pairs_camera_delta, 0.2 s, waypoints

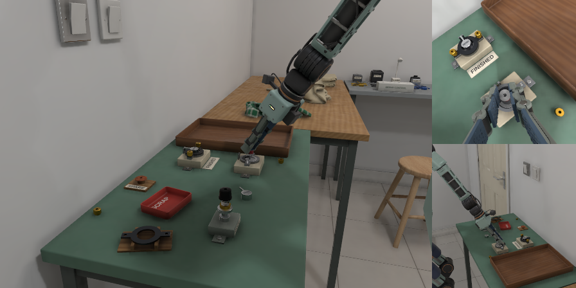R 98 2 938, -44 67 60, 64 -23 73, 19. Camera 388, 1 -94 -34

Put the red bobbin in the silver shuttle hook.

position x=+1 y=+0 z=+1 rotation rx=+0.2 ry=+0.2 rz=+0.1 grip=-5
